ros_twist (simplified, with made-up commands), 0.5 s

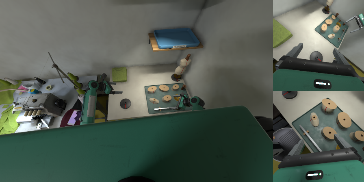R 406 -384 134, 41 45 -79, 83 -54 12, 110. L 543 88 255, 25 -72 -64, -88 -44 16, 110. Base. Camera 119 -26 915, 49 -5 -87, -12 -99 -1

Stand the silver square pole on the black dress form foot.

right_twist: {linear: {x: -0.031, y: 0.056, z: -0.040}, angular: {x: 0.34, y: 0.11, z: 1.02}}
right_gripper: {position: 0.110}
left_twist: {linear: {x: 0.000, y: 0.000, z: 0.000}, angular: {x: 0.00, y: 0.00, z: 0.00}}
left_gripper: {position: 0.110}
cmd_vel: {linear: {x: 0.000, y: 0.000}, angular: {z: 0.000}}
